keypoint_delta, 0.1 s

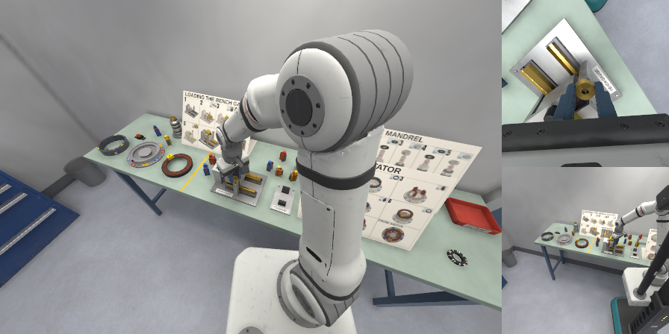R -65 547 410, 0 100 1, -81 0 -59, 26. Base. Head 4 49. Camera 684, 0 76 65, 100 0 0

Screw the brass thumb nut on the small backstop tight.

R501501500481501474515500522 B500500500 E499500
